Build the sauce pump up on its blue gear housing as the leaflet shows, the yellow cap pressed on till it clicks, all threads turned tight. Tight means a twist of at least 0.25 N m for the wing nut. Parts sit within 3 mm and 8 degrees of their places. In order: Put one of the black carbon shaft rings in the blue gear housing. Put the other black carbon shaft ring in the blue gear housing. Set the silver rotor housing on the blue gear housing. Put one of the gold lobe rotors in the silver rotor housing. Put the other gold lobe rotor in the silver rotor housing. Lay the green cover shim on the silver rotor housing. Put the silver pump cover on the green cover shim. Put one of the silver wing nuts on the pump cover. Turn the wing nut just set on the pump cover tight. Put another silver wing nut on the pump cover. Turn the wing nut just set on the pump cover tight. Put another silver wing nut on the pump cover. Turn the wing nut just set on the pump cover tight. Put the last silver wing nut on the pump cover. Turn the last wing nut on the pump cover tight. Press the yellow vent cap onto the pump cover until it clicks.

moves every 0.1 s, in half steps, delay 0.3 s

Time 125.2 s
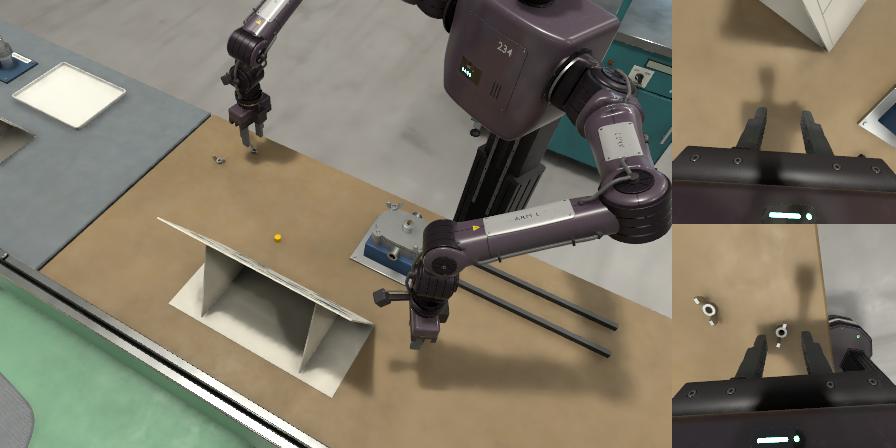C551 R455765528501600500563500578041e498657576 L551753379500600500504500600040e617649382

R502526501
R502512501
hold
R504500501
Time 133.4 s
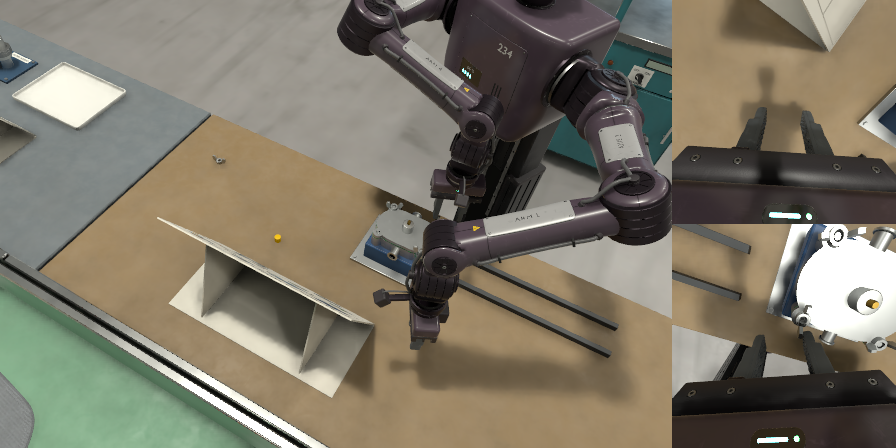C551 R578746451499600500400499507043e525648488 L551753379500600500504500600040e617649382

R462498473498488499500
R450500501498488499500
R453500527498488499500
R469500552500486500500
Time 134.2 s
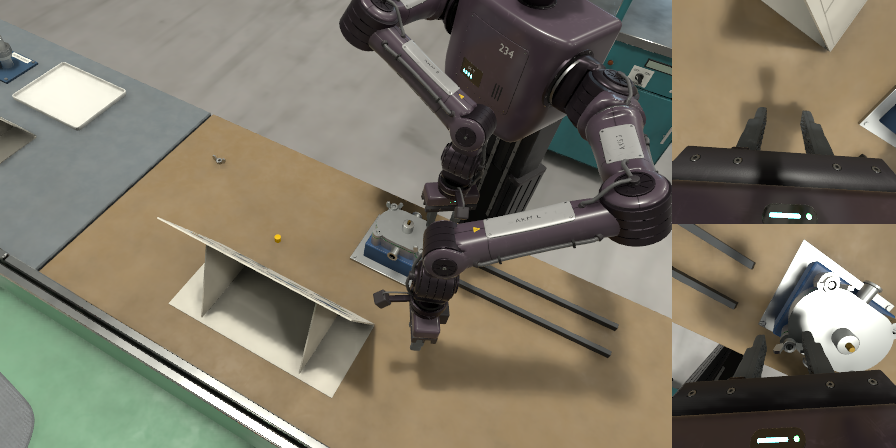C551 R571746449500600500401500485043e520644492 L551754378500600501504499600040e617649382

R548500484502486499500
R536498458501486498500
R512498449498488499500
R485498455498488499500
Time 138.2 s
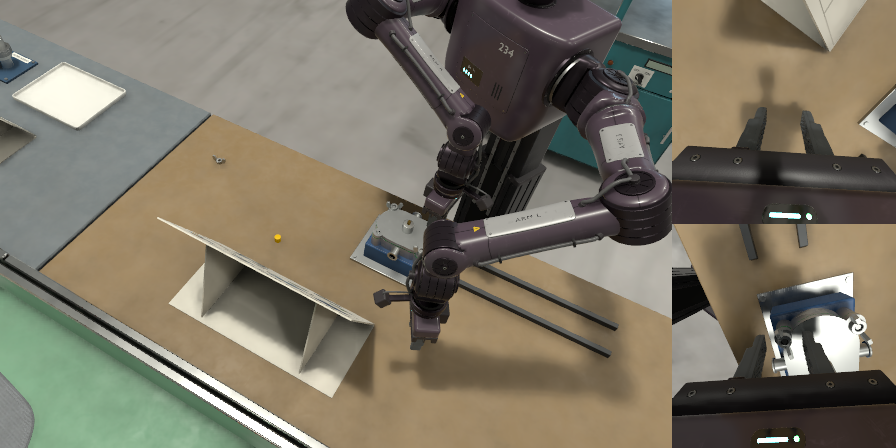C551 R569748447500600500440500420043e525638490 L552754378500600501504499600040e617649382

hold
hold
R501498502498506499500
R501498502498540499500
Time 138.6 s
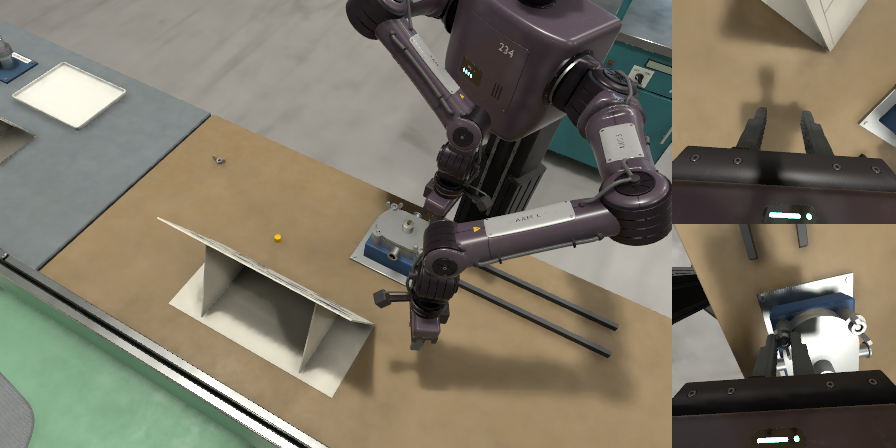C551 R569749447500600501440500420015e525638490 L552754378500600501504499600040e617649382

R501498502500576500500
R501498502500592500500
R501498502500594500500
R501498502498594499500
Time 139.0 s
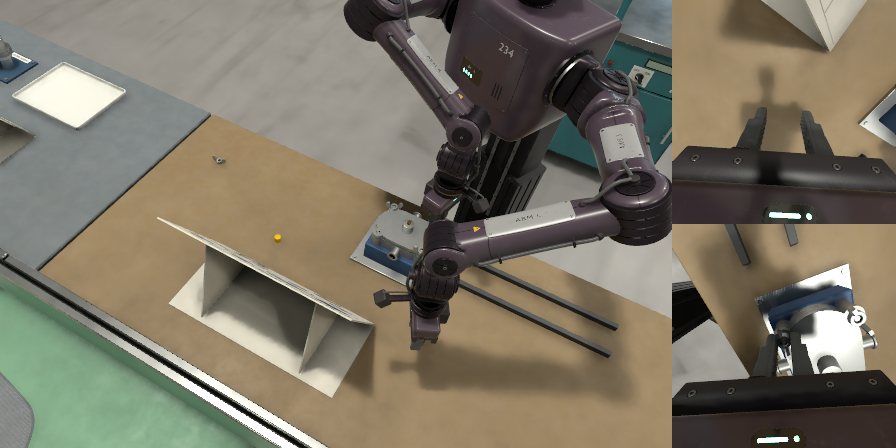C551 R569749447500600500419500441015e523641491 L552754378500600501504499600040e617649382

R499498502498594499500
R499498502500594500500
R499498502500596500500
R499498502500596500500e498506501
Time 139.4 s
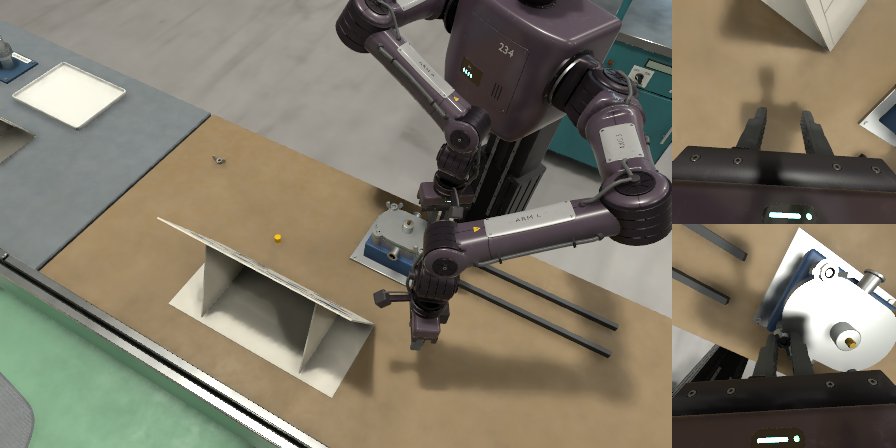C551 R569749447500600500400500508015e520648491 L552754378500600501504499600040e617649382

R499498504500588500500e502496499
R499498504499556502500
hold
hold
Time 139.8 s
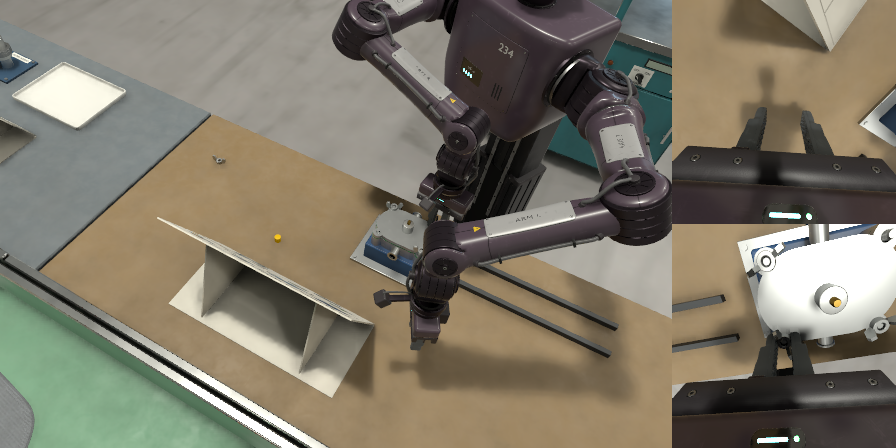C551 R569749446500600500432500573015e519651492 L552753378500600501504499600040e617649382

hold
R501498504500504500525
hold
hold
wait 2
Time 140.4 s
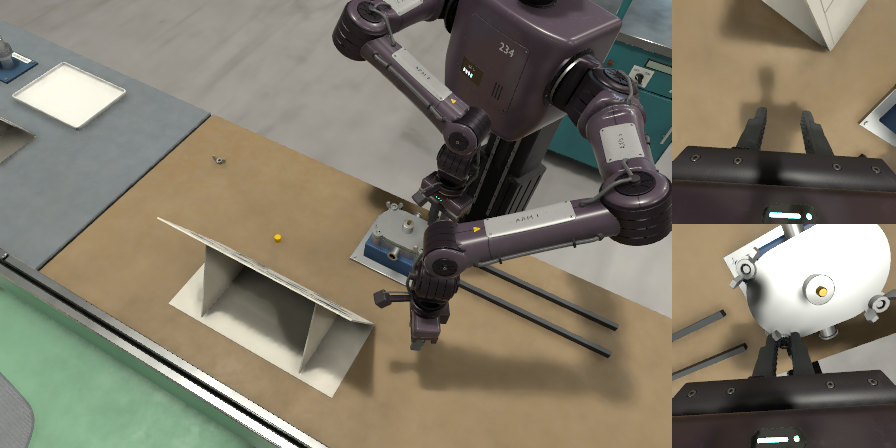C551 R569749446500600500434500575016e519651492 L552754378500600501504499600040e617649382

hold
hold
hold
R499486504
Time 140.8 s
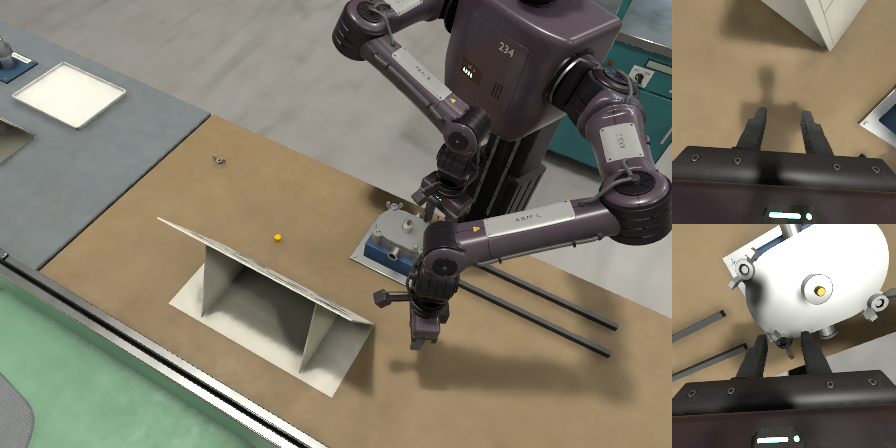C551 R569749447500600500435500576041e519651492 L551754379500600501504499600040e617649382

R497460503e502456507
R482446512500502500500e495440519
R458448526500506500500e470452542
R429460541500512500500
R407476551500514500500
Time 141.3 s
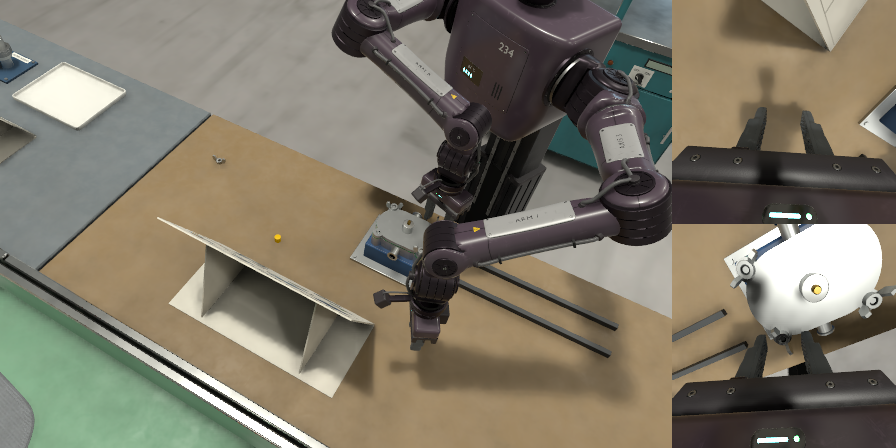C551 R568743447500600500435500576041e518644494 L551754378500600501504499600040e617649382

R395490556500514500500
R395500558500516500500
R397506557500516500500
R397508557500516500500
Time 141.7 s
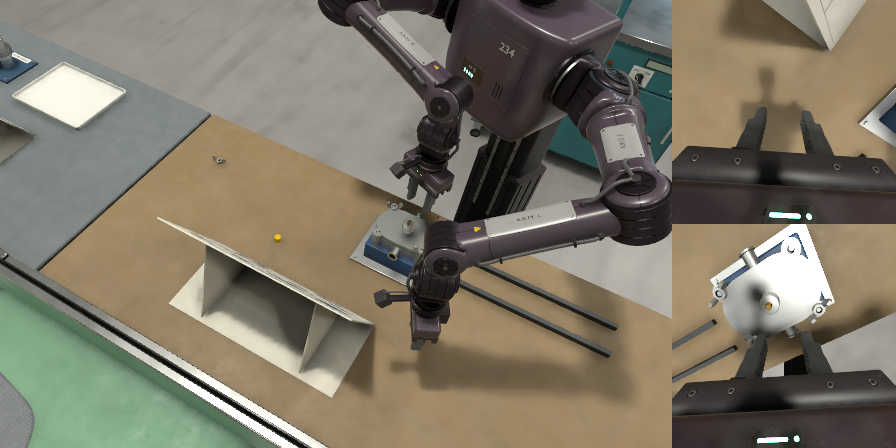C551 R552736456500600500442500582041e506639511 L551754379500600501504499600040e617649382

R397512557500516500500e474500586
R397514557499516502500
R395516556499516502500
R397518557500516500500
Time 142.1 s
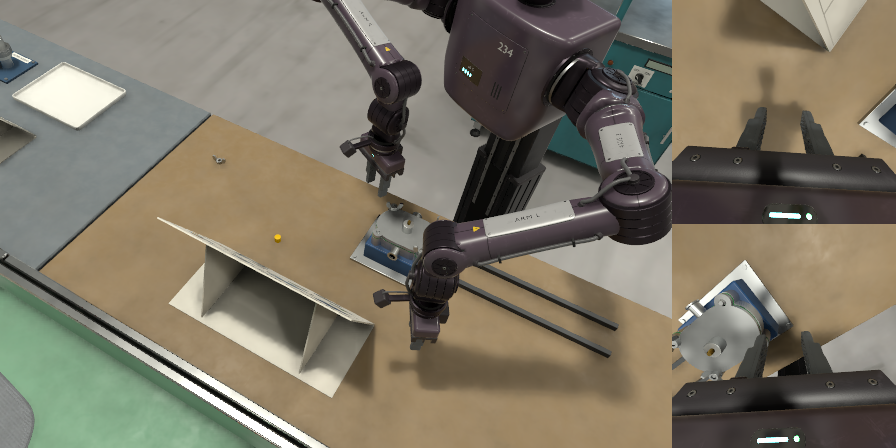C551 R526738469501600500454500589041e497640531 L552754378500600501504499600040e617649382

R397520557502514501500
R397522557502514501500
R398522555500516500500
R400524556500516500500
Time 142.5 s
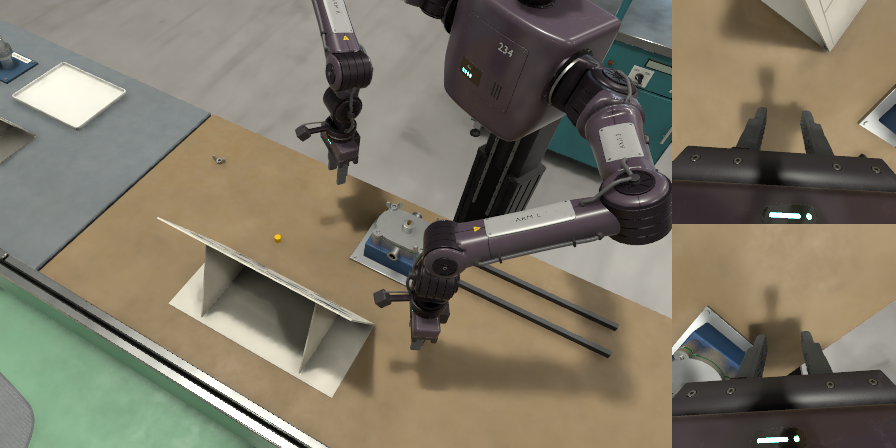C551 R506742480500600500464500593041e495642548 L551753379500600501504499600040e617649382

R400524556499516502500
R398524555499516502500
R400526556500516500500
R400528554500516500500
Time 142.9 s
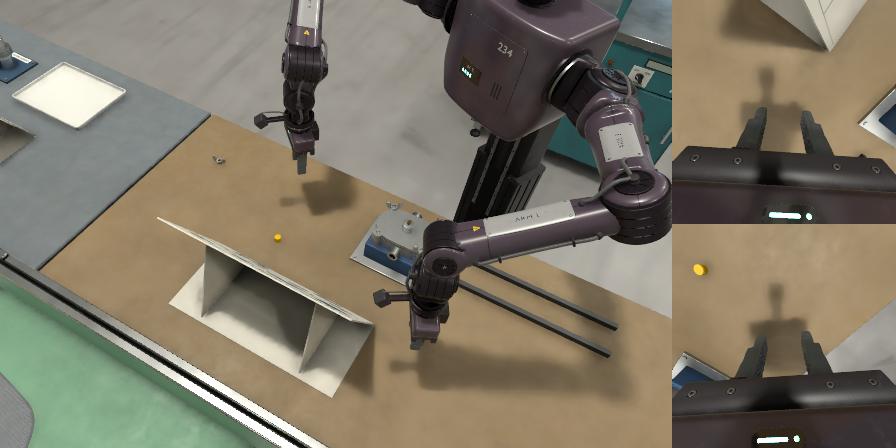C551 R483747492501600500475500597041e495646559 L551753379500600501504499600040e618649382

R400528554501514502500
R401528552501514502500e494536486
R405530551499514502500e492542475
R410532550499514502500
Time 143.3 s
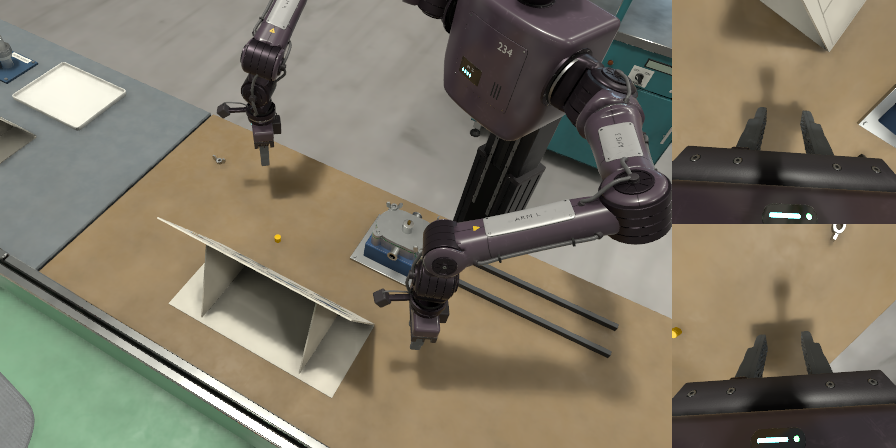C551 R460753504501600500487500599041e494651560 L551753379500600500504500600040e618649382

R425530540499512502500
R446526529500508500500
R469514514499506502500
R490504506
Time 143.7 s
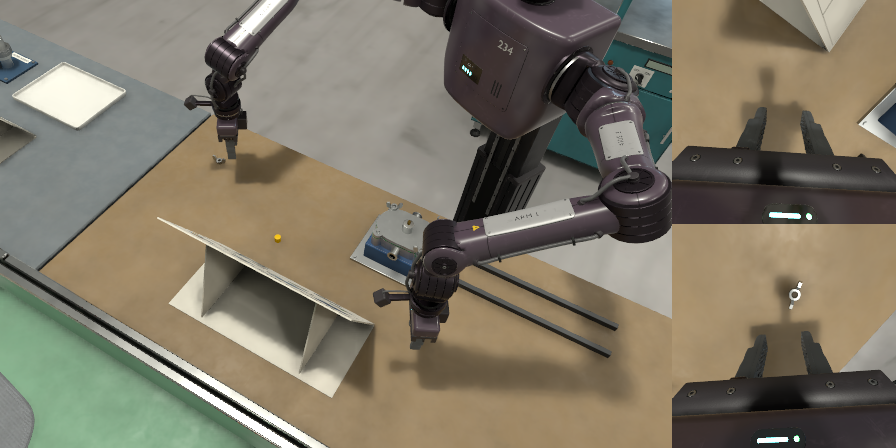C551 R438761516501600500498500600041e493659554 L551754379500600500504500600040e617648382

hold
hold
hold
hold
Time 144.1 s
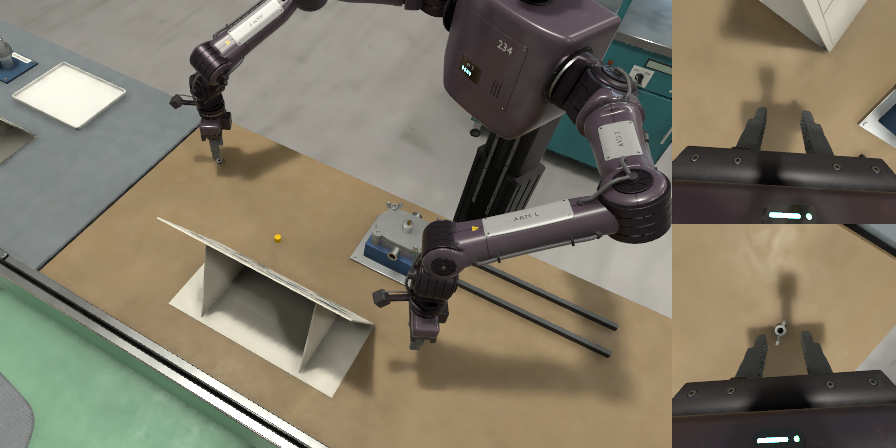C551 R433764517500600500501500600041e493661551 L551754379500600500504500600040e617648382

hold
R504500499
hold
R506498500
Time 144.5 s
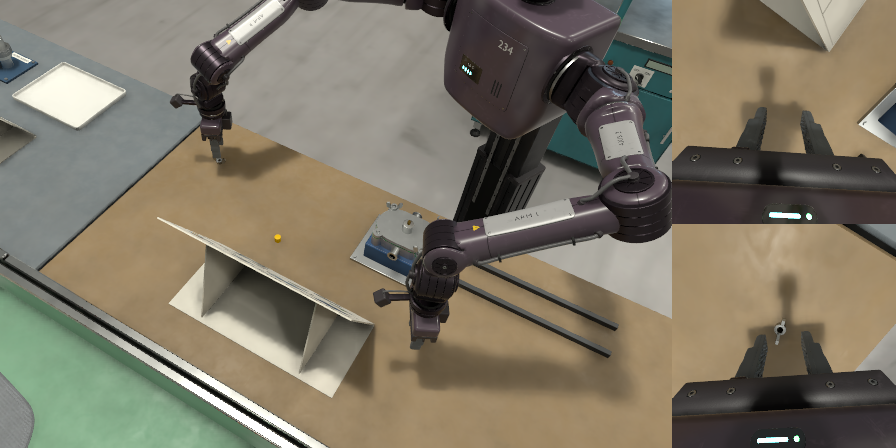C551 R433764517500600500501500600041e493661551 L551753379500600500504500600040e617648382

hold
hold
R501516498500498500500
R499534496
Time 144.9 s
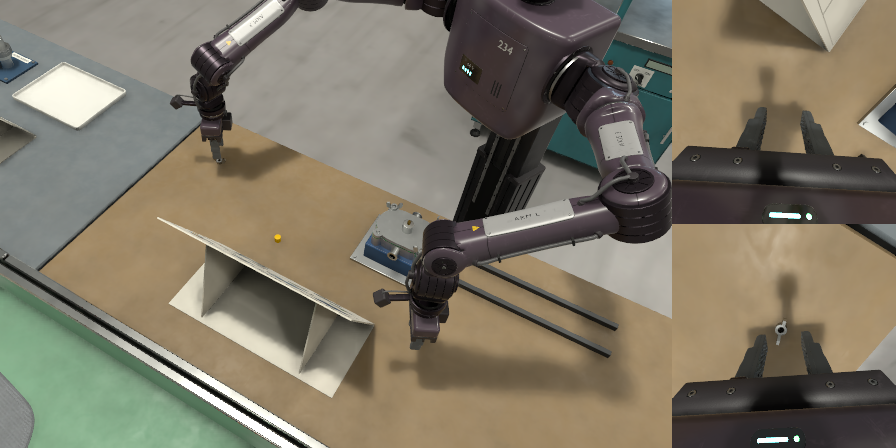C551 R433764517500600500501500600041e493661551 L551753379500600500504500600040e617648382

R503540497
R504534499500500500460
R504522501
R504512501
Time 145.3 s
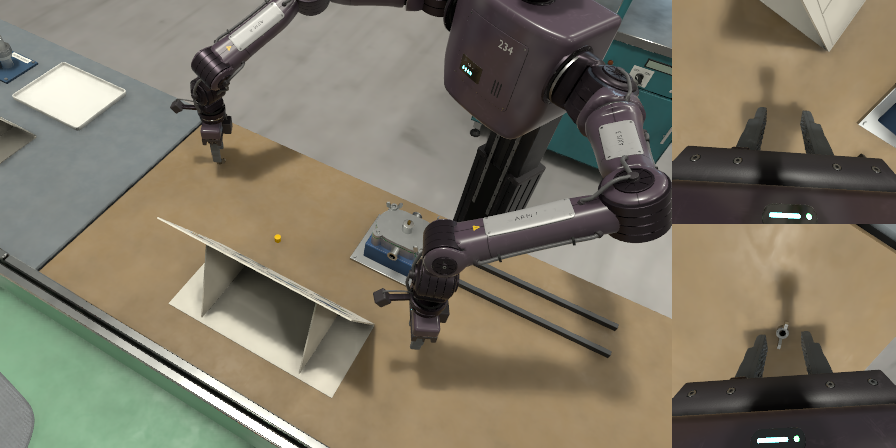C551 R433769516500600500500500600041e493666547 L551753379500600500504500600040e617648382

hold
hold
hold
hold
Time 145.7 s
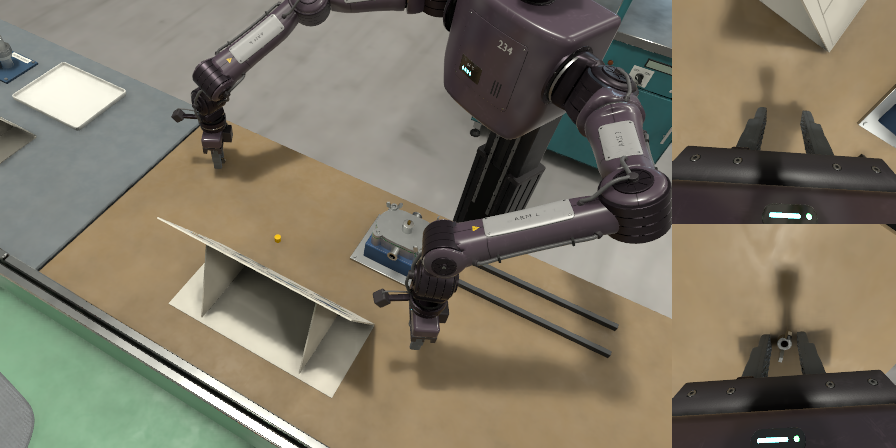C551 R433774516500600500500500600017e494668545 L551753379500600500504500600040e617648382

hold
R514480494500492500500
R529462483500484500500
R553454465500468500500
R576456448500452500500
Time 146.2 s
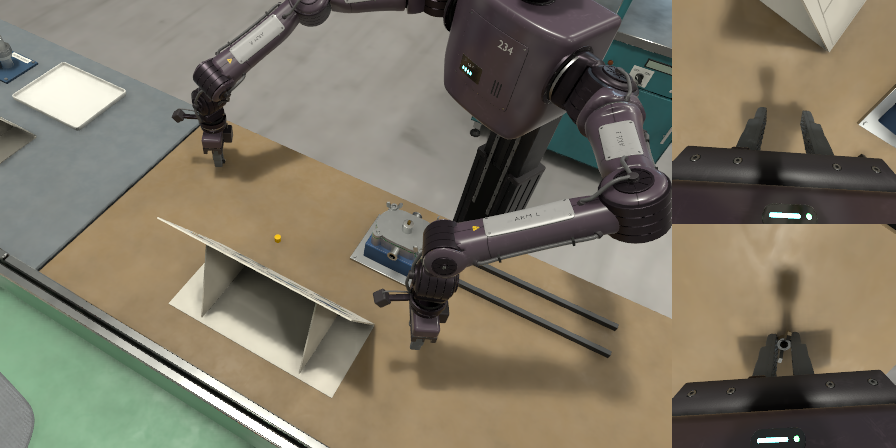C551 R434771515500600500496500600015e493667547 L551754379500600500504499600040e617648382

R592456436500444500500
R598460431500440500500
R599464427500436500500e500464484
R601464428501436498500
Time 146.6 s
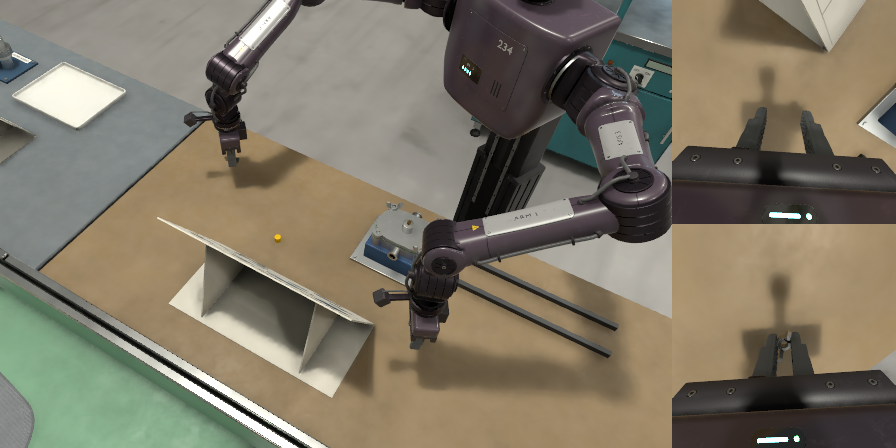C551 R448763505500600500465500594015e493657554 L551753379500600500504500600040e617648382

R601466428501438498500
R600468430501438498500
R601468428500436500500
R601470428500436500500
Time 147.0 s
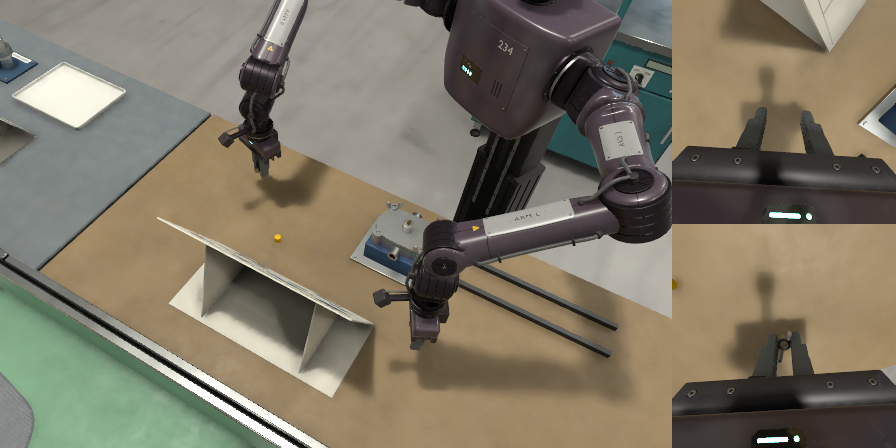C551 R470755489500600500426500567015e493650550 L551754379500600501504499600040e617648382

R601472428500436500500e511476428
R602474428501436498500e517474424
R601476428501436498500
R601478428500436500500
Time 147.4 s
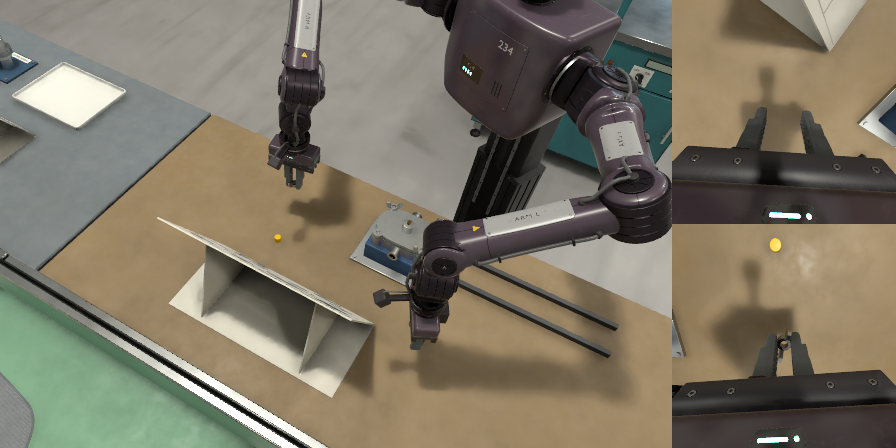C551 R494748470499600501402499518015e495644538 L551753379500600500504500600040e617648382

R601478428500436500500
R600482430499436498500
R597488433499438498500
R592496436500442500500
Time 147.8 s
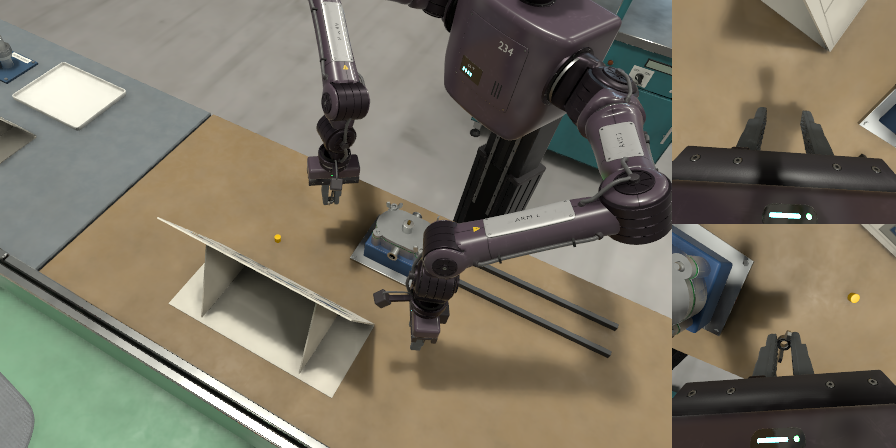C551 R514744456499600501403500475015e501640520 L551754378500600501504499600040e617649382

R569508453500456500500
R545516471498472499500
R522512489498486499500
R504504501
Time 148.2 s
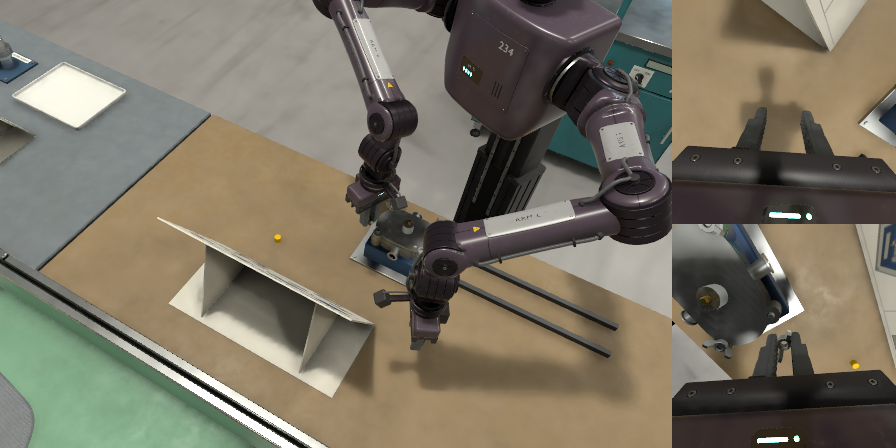C551 R533744442500600501422501437015e510639504 L552754378500600501504499600040e617649382

hold
hold
hold
hold
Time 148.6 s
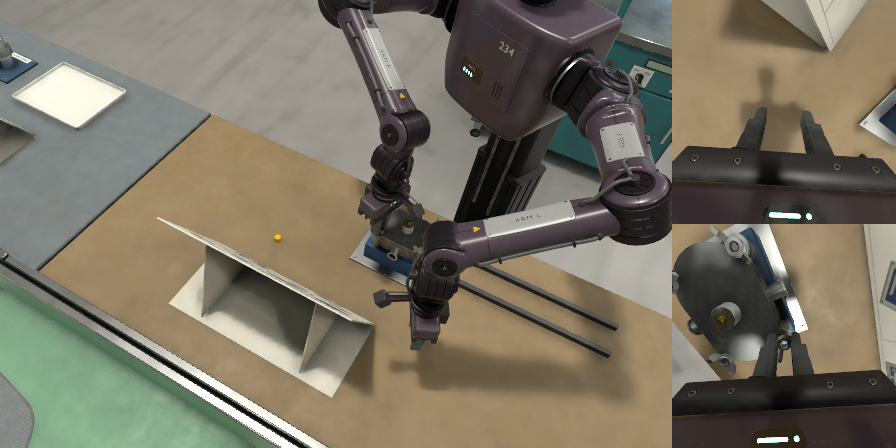C551 R535746440500600501426500432015e512640502 L551754379500600500504500600040e617649382

hold
R498498506
R498498506
hold
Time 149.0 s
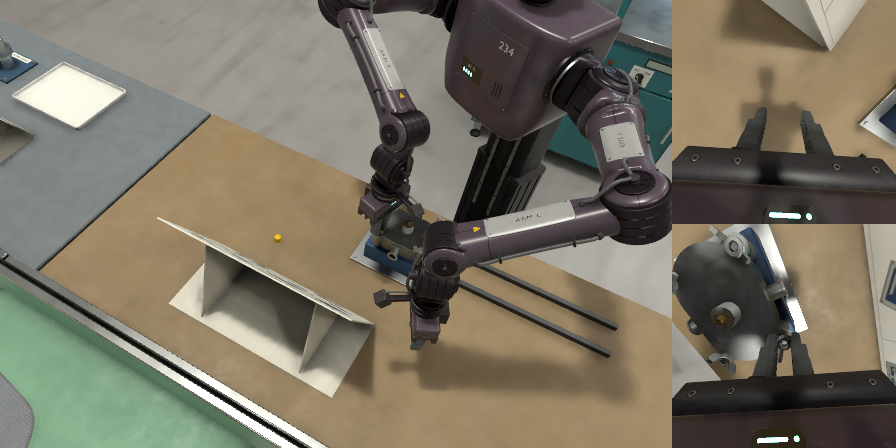C551 R535745440500600501426500433015e512640501 L552754378500600501504499600040e617649382

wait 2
R503500505
R504504507
R504506507
R502506507
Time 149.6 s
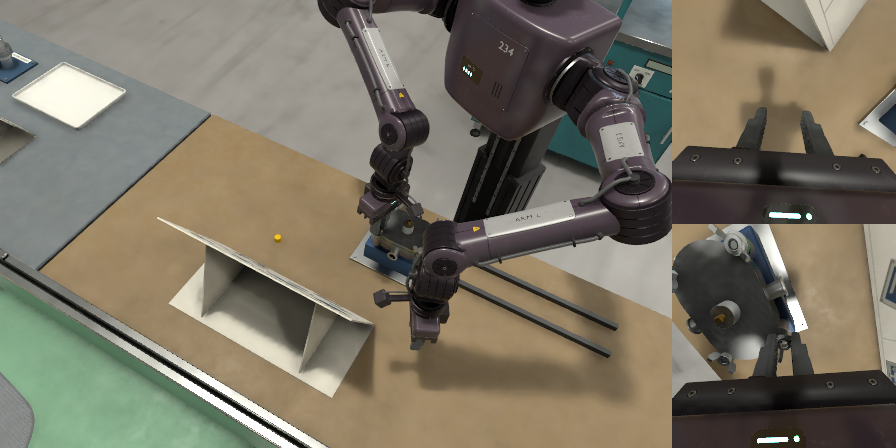C551 R535746440500600501426500433015e512640502 L552754378500600501504499600040e617649382

R503506505
R501508504498508499500
R501506502498544499500
R501502502500584500500e491524502
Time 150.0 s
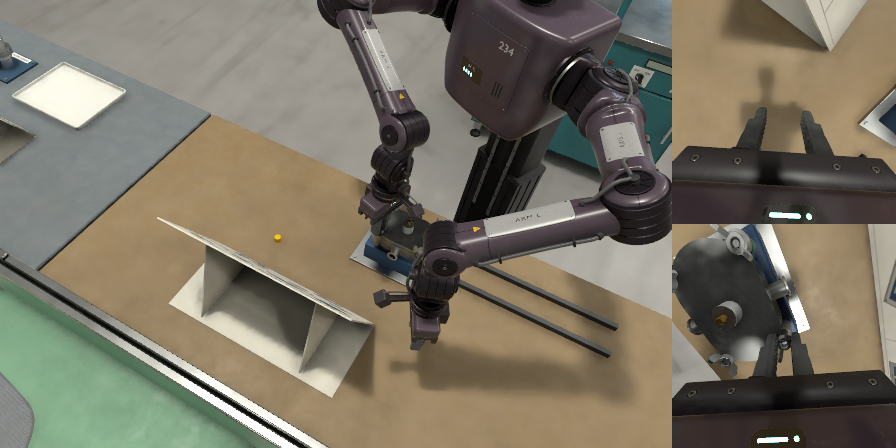C551 R536747441500600501426500433015e512641502 L552754378500600501504499600040e617649382

R501502502500602500500
R501502502500606500500
R501502502500606500500
R501500502500600500500
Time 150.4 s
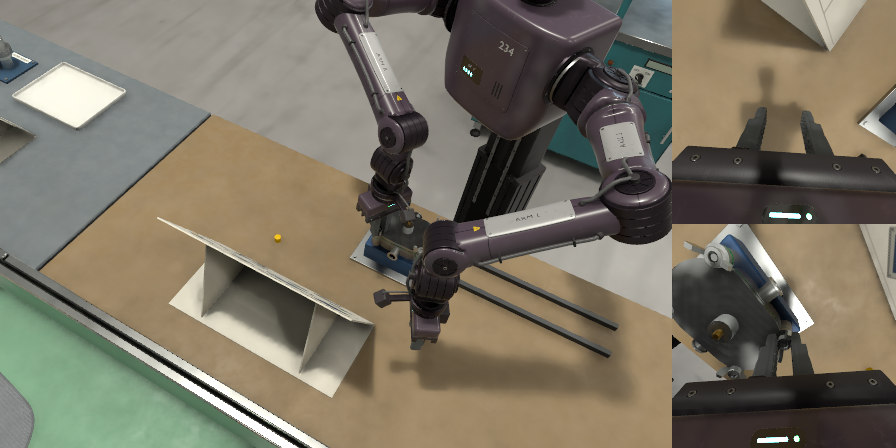C551 R536748441500600500405500469015e510646502 L551753379500600501504499600040e617648382

R501496502498562499500e498512501
R501492502498522499500
R501492502500504500500e502488499
hold
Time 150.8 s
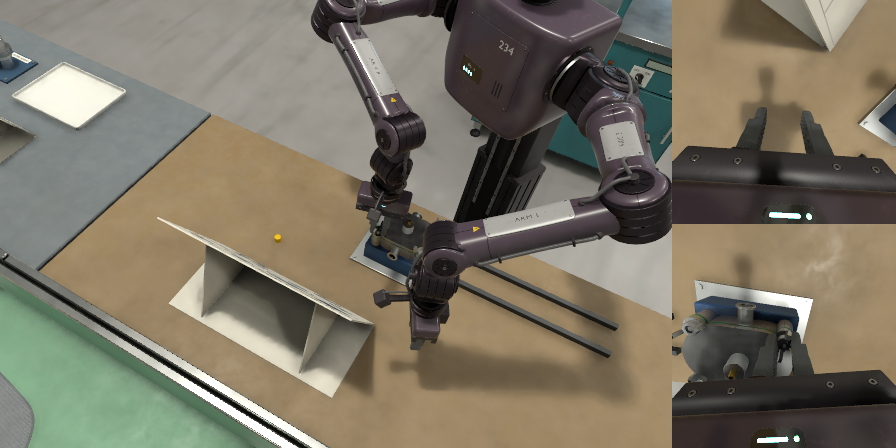C551 R535748441500600500410500543015e508651504 L551754378500600501504499600040e617648382

hold
hold
R501492502500500500528
hold
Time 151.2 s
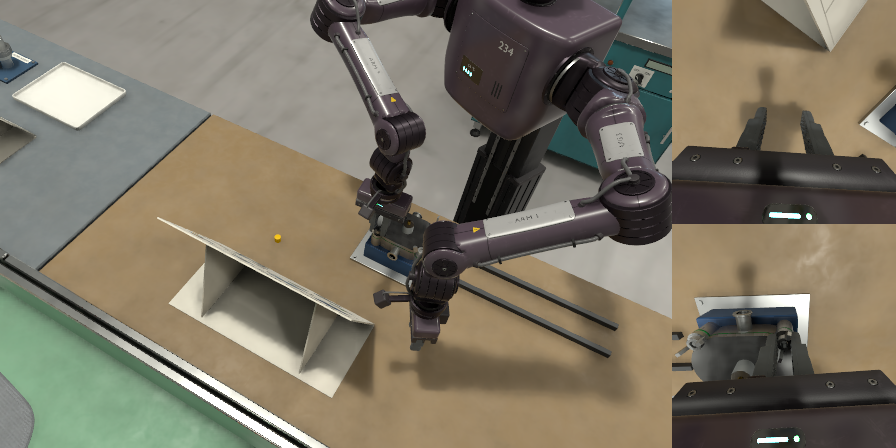C551 R535748441500600500410500544015e508650504 L551754378500600501504499600040e617648382

hold
hold
hold
hold
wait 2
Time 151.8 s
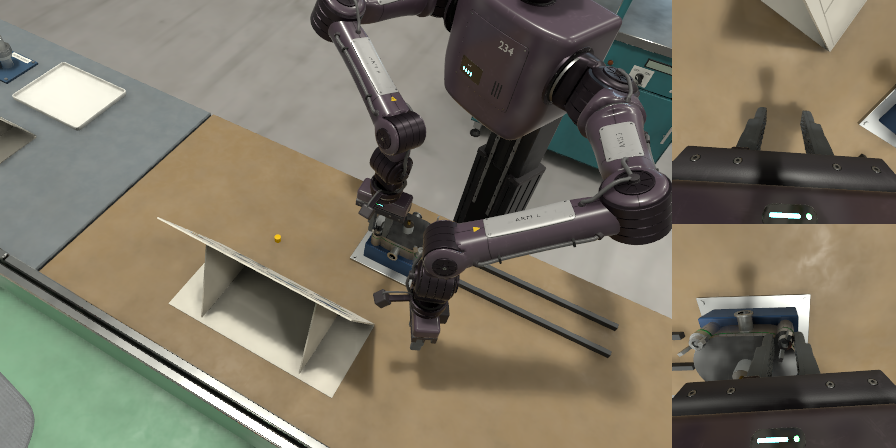C551 R536747441500600500410500544043e508649504 L552753378500600501504499600040e617648382

R499498504
R496490505
R489484501
R475488487500494500500
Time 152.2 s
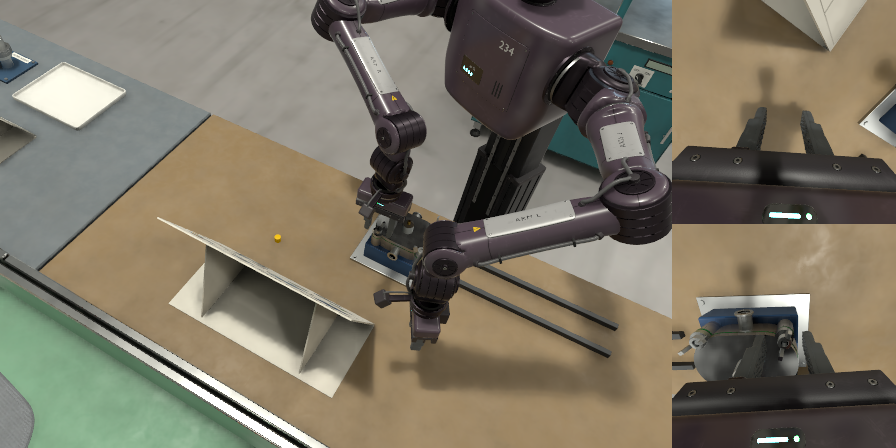C551 R535747441500600501410500544043e508649504 L551754378500600501504499600040e617648382

R461496475500488500500
R456500488500488500500
R457500513498488499500
R471498538498486499500
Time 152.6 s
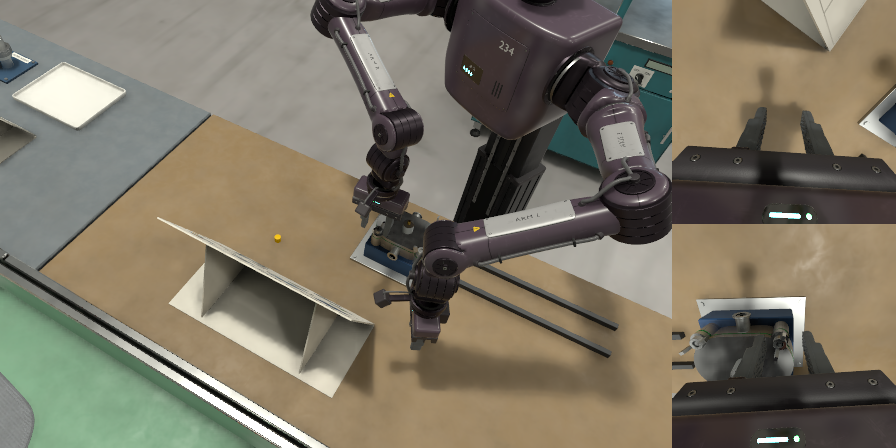C551 R530745438500600501408500540043e509648503 L552753379500600500504500600040e617648382

R491498556499486502500
R518498557500488500500
R535500545500488500500
R547500517500486500500
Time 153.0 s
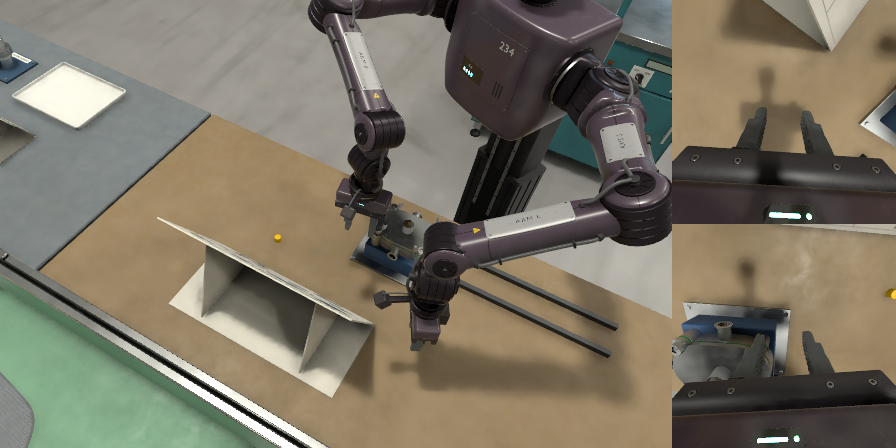C551 R524745442500600500405500532043e505646510 L551754378500600501504499600040e617648382

R549500488502486501500
R533500461502486499500
R515498444501486498500
R491498444498486499500
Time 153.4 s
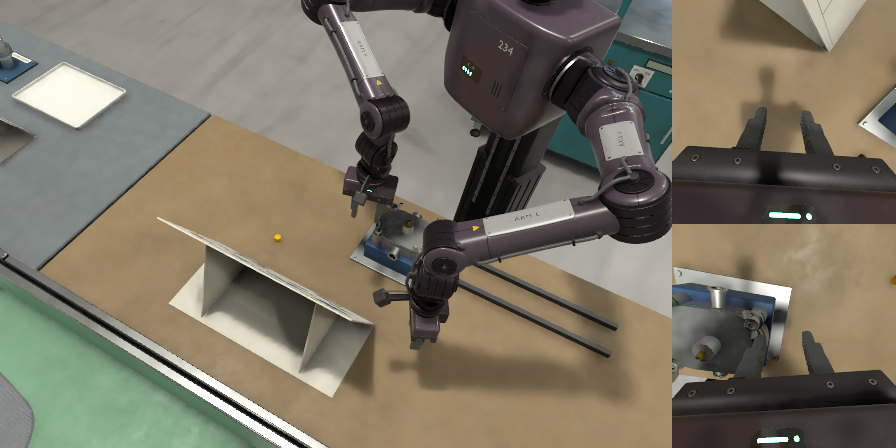C551 R531745448500600500403500523042e505646509 L551753379500600500504500600040e617648382

R468498452498488499500
R455500482500488500500
R454498510498488499500
R465498538498488499500
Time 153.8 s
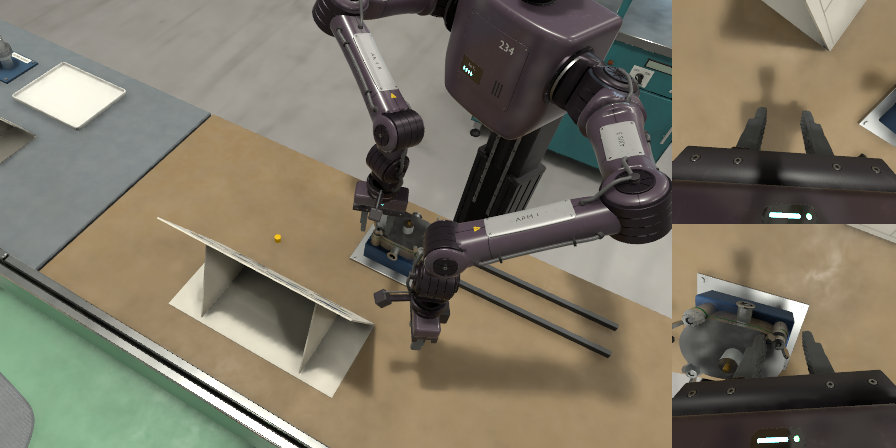C551 R532745437500600500401500513043e510646501 L552754378500600501504499600040e617648382

R484498558500486500500e478484535
R511500557500486500500
R532498544499488502500
R547500517502486501500
